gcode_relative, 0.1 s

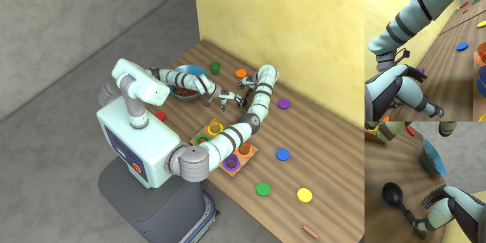R 624 -45 65, 17 5 -98, -27 96 1, 36, tips 13 15 105, 18 63 105, 3 64 105. L 465 -78 108, 3 -24 -97, -76 62 -17, 70, tips 13 2 105, 18 -80 106, 3 -81 105. Base. Camera -177 -607 1292, 30 46 -83, 70 -70 -13

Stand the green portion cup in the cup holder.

T1 G91 G1 X0.0 Y0.0 Z0.0 A0.0 B0.0 C0.0 S35.8
T2 G91 G1 X12.5 Y18.9 Z-0.9 A-0.6 B1.0 C3.4 S70.2
